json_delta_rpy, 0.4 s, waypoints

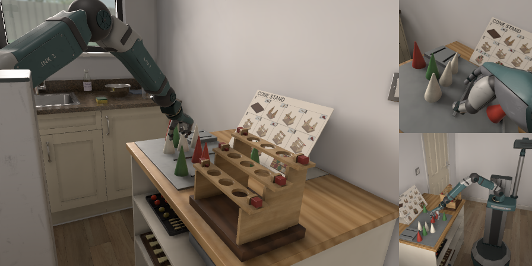R 452 -591 106, 37 4 -93, 8 -100 -1, 35, tips 15 12 124, 15 81 125, 7 44 74. Base. Camera -538 -133 473, 83 -46 -31, -48 -88 4

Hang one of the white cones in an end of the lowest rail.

{"arm": {"position": {"x": 30.2, "y": 14.2, "z": -44.3}, "rotation": {"roll": 1.7, "pitch": -26.3, "yaw": -16.5}, "thumb": {"thumb_x": 0.0, "thumb_y": -0.2, "thumb_z": 0.0}, "index": {"index_x": 0.0, "index_y": -0.3, "index_z": 0.0}, "middle": {"middle_x": 0.0, "middle_y": 0.1, "middle_z": -0.7}}}
